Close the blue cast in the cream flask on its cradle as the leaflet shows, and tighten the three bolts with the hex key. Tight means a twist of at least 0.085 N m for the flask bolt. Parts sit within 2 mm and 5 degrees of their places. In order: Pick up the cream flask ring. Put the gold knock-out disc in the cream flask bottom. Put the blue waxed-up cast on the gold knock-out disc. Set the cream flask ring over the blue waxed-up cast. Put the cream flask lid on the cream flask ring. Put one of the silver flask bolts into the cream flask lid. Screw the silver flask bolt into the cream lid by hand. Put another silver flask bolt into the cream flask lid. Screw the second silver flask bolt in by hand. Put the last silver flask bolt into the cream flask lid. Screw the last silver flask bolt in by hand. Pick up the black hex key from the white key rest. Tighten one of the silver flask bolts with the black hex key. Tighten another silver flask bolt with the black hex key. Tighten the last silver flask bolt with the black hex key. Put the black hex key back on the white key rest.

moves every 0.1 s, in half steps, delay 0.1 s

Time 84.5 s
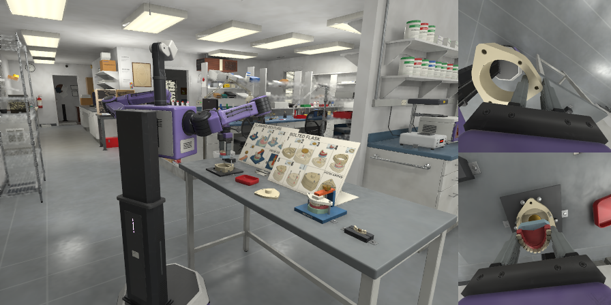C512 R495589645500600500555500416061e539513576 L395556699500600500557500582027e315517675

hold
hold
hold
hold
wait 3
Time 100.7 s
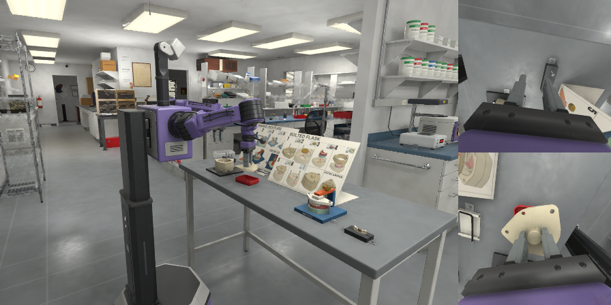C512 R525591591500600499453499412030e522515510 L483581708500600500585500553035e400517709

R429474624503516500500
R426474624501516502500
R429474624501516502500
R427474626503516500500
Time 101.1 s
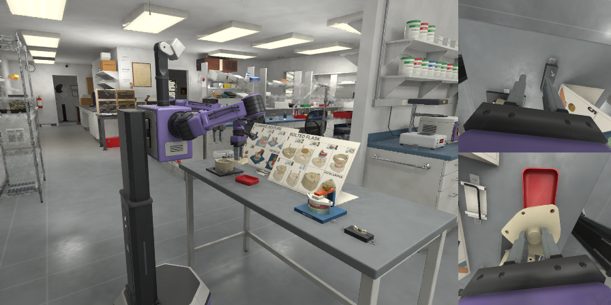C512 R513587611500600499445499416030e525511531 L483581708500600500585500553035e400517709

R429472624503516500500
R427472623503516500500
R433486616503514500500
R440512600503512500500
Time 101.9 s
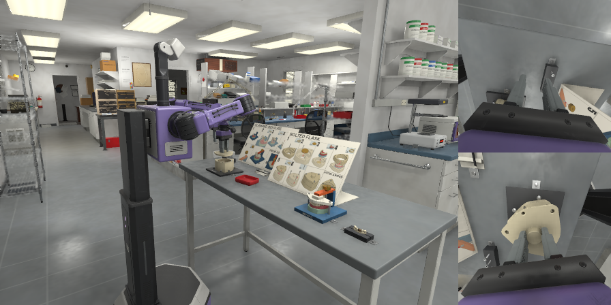C512 R494587645500600499434499425030e519513567 L483581708500600500585500553035e400517709

R501514502502500499500
R500504500
hold
hold
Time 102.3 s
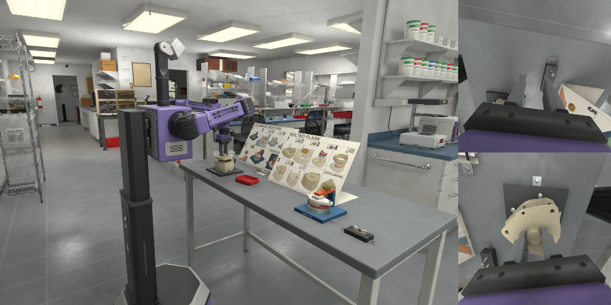C512 R494591646499600500433500425030e519516568 L483581708500600500585500553035e400517709

hold
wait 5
R505504496
R508508491
R508510491
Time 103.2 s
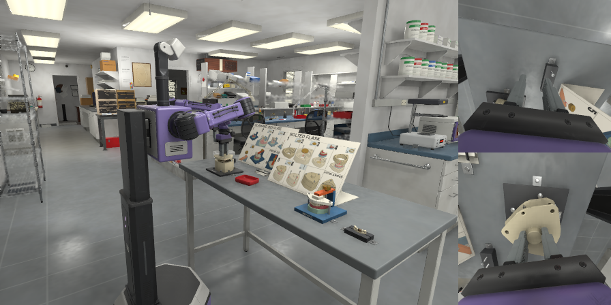C512 R494592646500600500434500425030e519516568 L483581708500600500585500553035e400517709

R505512494
R500512497
R500512500
R498512501
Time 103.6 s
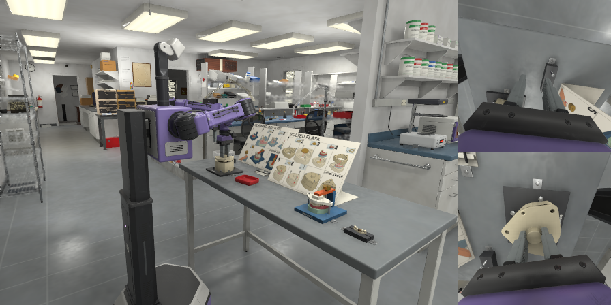C512 R495594644500600500433500425030e519517567 L483581708500600500585500553035e400517709

R500512500
hold
hold
hold
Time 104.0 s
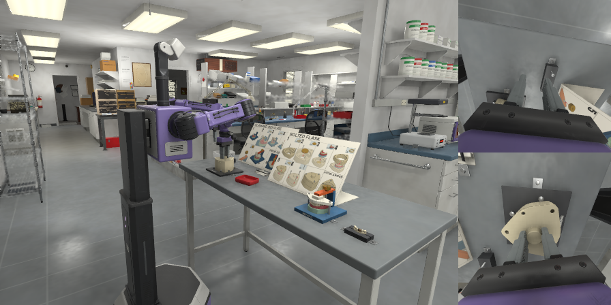C512 R495596645500600500434500425030e520518567 L483581708500600500585500553035e400517709

R500502500500500500520 L500500500500500500490
hold
hold
hold
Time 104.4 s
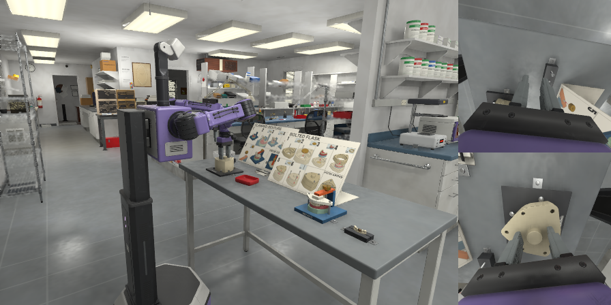C512 R495596645500600500434500425050e520518568 L483581708500600500585500553025e400517709

R499488498 L504502502500484500500
R499464498 L512506506500458500500e512500499
R504442492 L520510510500430500500e522496496
R514426479500502500500 L527514512500406500500e532492493
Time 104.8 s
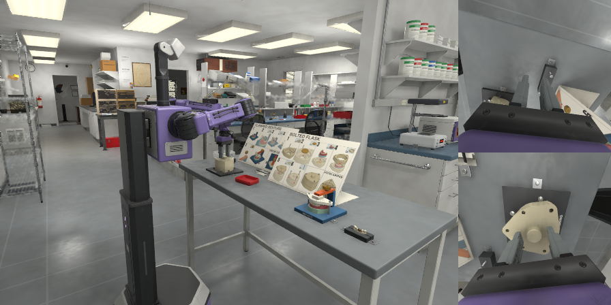C512 R495593644500600500434500425050e519517567 L484582708500600500577500563025e400517709

R527422457500506500500 L531516514500394500500e537486489
R543422435500510500500 L535516516500386500500e539486488
R552430416500512500500 L535516516500384500500e540486487
R559438405498514501500 L534518515500384500500e542486486
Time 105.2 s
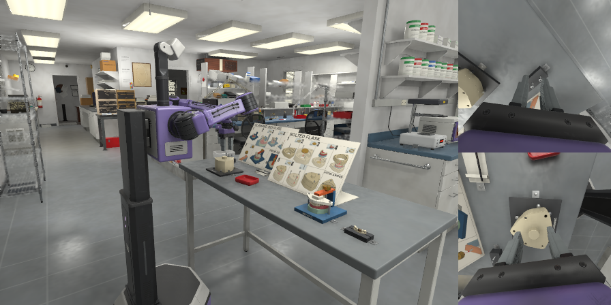C512 R499580637500600501431500428050e521510559 L489585711500600500529501596025e406515708

R561444401498514501500 L534520515502384499500e541486484
R562446400497514500500 L534522515502386499500e544486482
R561446399497514500500 L528530514502404499500e539496485
R561446399497514500500 L518542511500434500500e531508491
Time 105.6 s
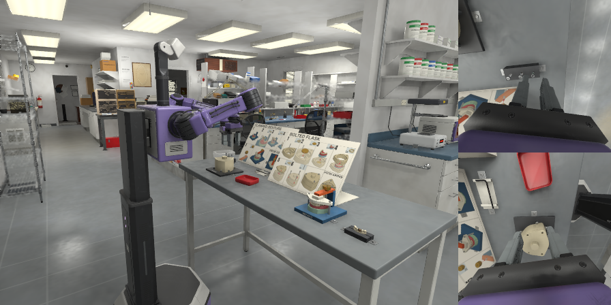C512 R509571621500600501426500433050e523505541 L495588713500600500465500593025e413513705

R563448397498514501500 L509544506500466500500e518514497
R561448399498514501500 L504530502500486500500
R561448401500514500500 L501516502
R559450403497514500500
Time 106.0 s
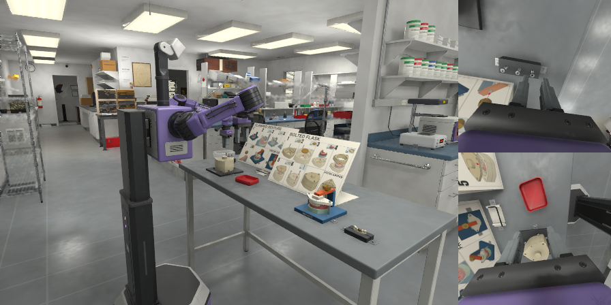C512 R519562605499600501421500439050e522504523 L497594714500600500445500584025e417514704

R555454413497512500500
R544464429497510500500
R531474451497508500500
R517486472
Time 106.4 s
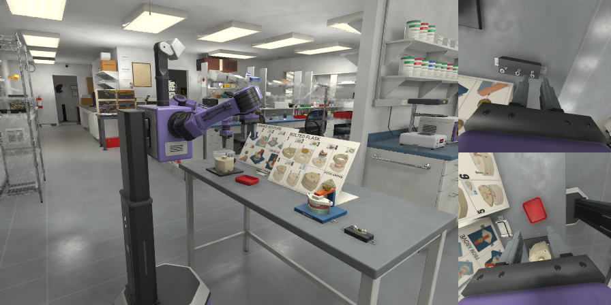C512 R527555591500600501417500445050e517504509 L497595714500600500445500584025e417514704

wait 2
R500500500500500500500
R500500500
L500502497
L502516496
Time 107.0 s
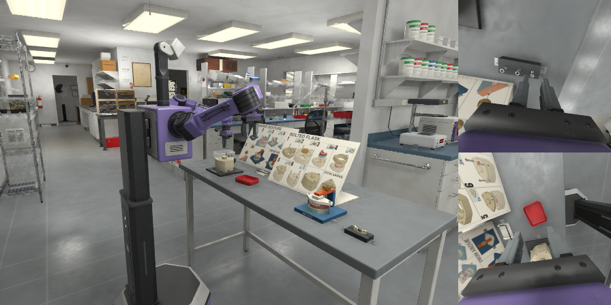C512 R529554589500600500416500446050e516504506 L497595714500600500445500584025e417514704

L505532494
L505546494
L505548496
L500536497
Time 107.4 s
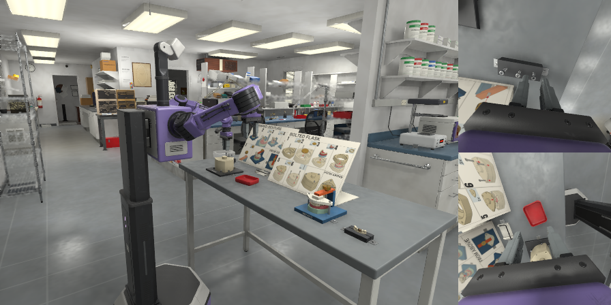C512 R529554589500600500416500446050e516504506 L497599714500600500445500584025e419516704

L500520500
hold
hold
hold
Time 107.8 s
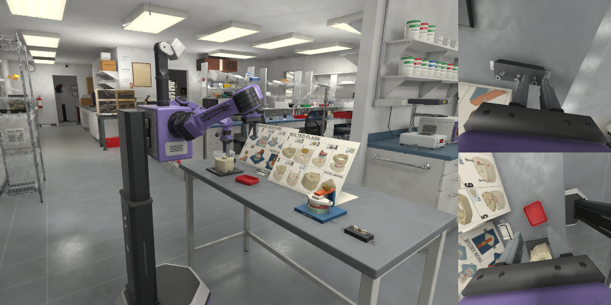C512 R529554589500600500416500446050e516504506 L497603713500600500445500584025e420518704

L500500500502500499474
hold
hold
hold
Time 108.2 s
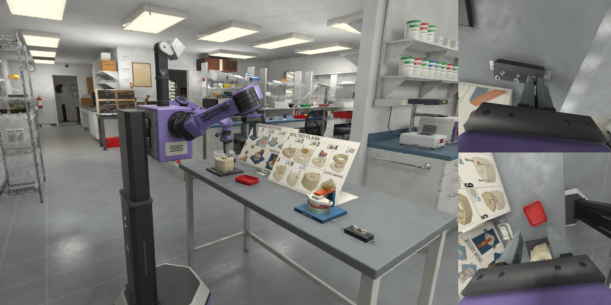C512 R529554589500600500416500446050e516504506 L497603713500600500445500584008e420518704

L499496498
L499478498
L499454498e488484501
L500430497498498501500e486474498
L501416492500494500500e485468496
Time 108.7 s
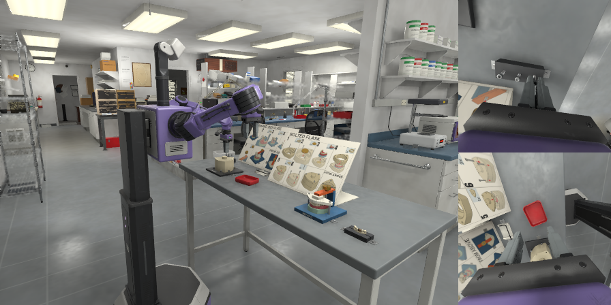C512 R529554589500600500416500446050e516504506 L497601713500600501445500584008e419516704

L505416466500480500500
L510424437500466500500
L516440402498448501500
L519454380498436501500e524440462
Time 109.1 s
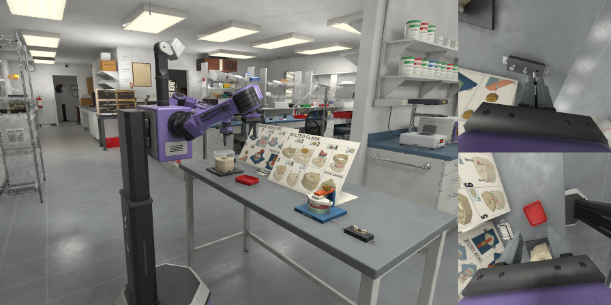C512 R529554589500600500416500446050e516504506 L498588709501600501438500578008e417510702

L521462366498428501500e531440454
L521466361500424500500e536440448
L519466360500422500500e537440439
L519466360500422500500e540440430
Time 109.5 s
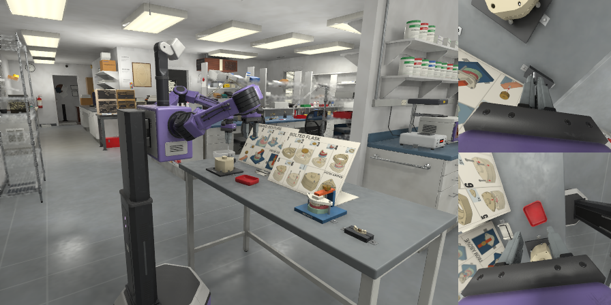C512 R529554589500600500416500446050e516504506 L501580689500600501413500549008e422500695

L521466359497422500500e541442421
L521472361497424500500e542446416
L519492376499432498500e542460423
L516518398500442500500
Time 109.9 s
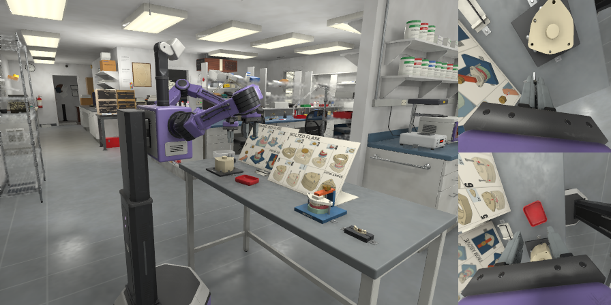C512 R529554589500600500416500446050e516504506 L505575666500600500400500508008e428490683

L509542433500462500500
L505554466
L502544489
L500526500
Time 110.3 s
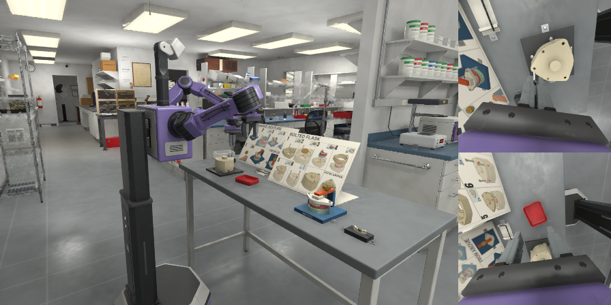C512 R529554589500600500416500446050e516504506 L507580652500600501402500482008e435487674

hold
hold
hold
hold
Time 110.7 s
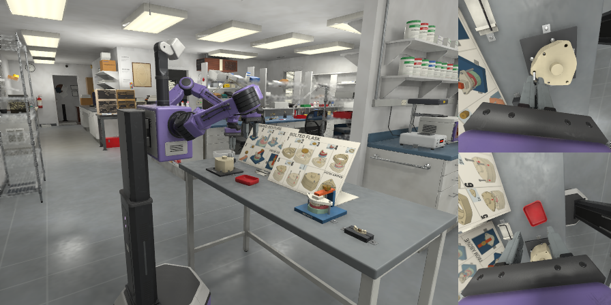C512 R529554589500600500416500446050e516504506 L507583652500600500402500481008e436488674

L500500500
hold
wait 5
L500502500498500501500
L500506500
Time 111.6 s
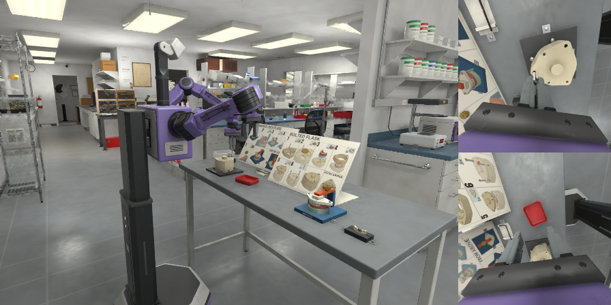C512 R529554589500600500416500446050e516504506 L507583652500600500402500481008e436488674

L500510500
L500516500
L500522500
L500528500
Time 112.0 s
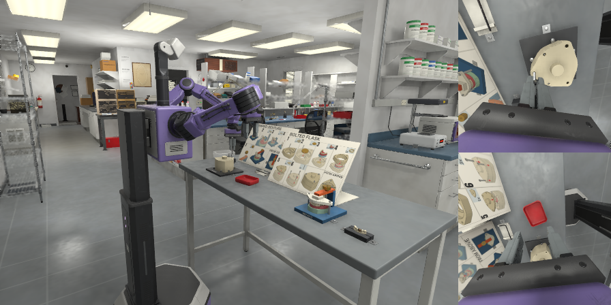C512 R529554589500600500416500446050e516504506 L507585652499600500402499481008e436489674

L498532501e512518506
L500534500
L500534500
L500534500
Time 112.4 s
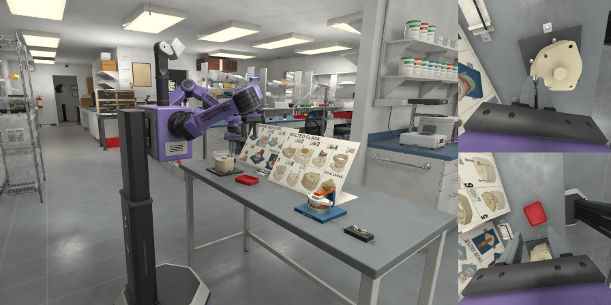C512 R529554589500600500416500446050e516504506 L507590652499600500402499481008e438492674

L500530500500500500500
L500524500
L498516501
hold
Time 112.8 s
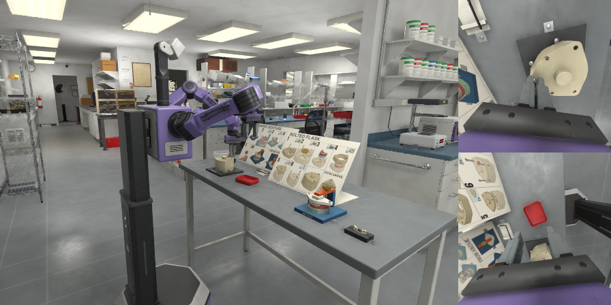C512 R529554589500600500416500446050e516504506 L507595652499600500402499481008e440494674

hold
hold
L500502500500548500500e499518521
L500502500500596500500
L500502500500632500500e493542548
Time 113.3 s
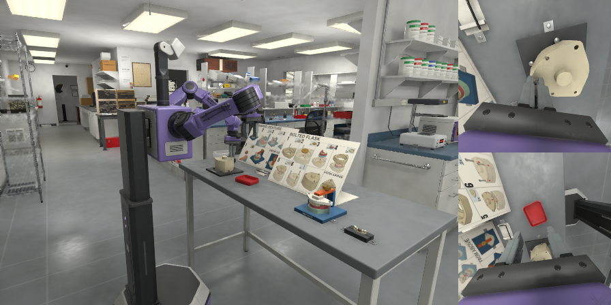C512 R529554589500600500416500446050e516504506 L507595652499600500401499486008e440495675

L500502500500646500500
L500502500500650500500e493550548
L500502500498652501500
L499502498498652501500e493556543
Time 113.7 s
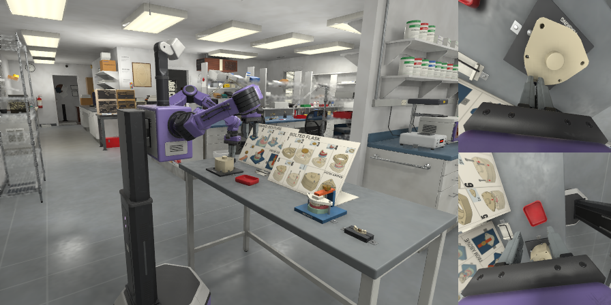C512 R529554589500600500416500446050e516504506 L507595652499600501419499559008e439501682

L499502498500652500500
L499500498500652500500e491552534
L500500500500654500500
L498500501501654502500e493552528
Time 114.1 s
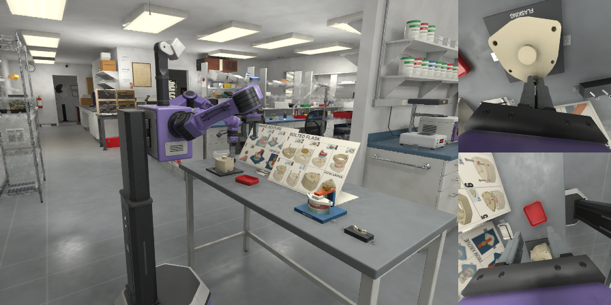C512 R529554589500600500416500446050e516504506 L507595652500600501492499600008e438509688

L500500500500652500500
L500500500500652500500e493550523
L500500500500650500500
L500500500500652500500e492548519
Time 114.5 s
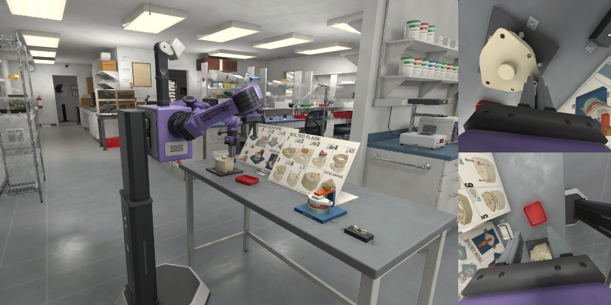C512 R529554589500600500416500446050e516504506 L507595652501600501571499571008e437517693

L500500500500652500500
L500500500500652500500e495552514
L500500500500652500500
L500500500500650500500e493548510
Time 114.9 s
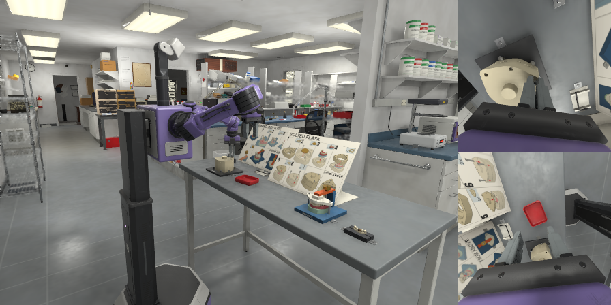C512 R529554589500600500416500446050e516504506 L507595652501600500600499492008e436525695

L500500500500650500500
L500500500500650500500e495544506
L500500500500652500500
L500500500499652498500e498542501
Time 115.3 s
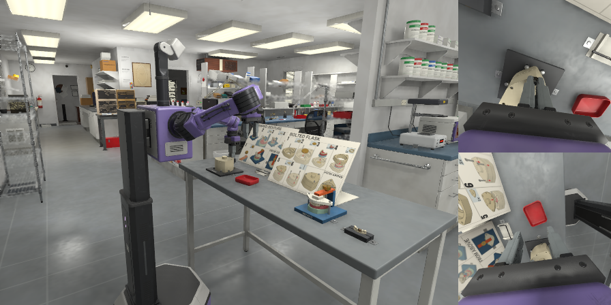C512 R529554589500600500416500446050e516505506 L507595652501600499560499420008e435532696

L500500500499652498500e496544501
L500500500500652500500
L500500500500644500500e498542497
L499500498500604500500
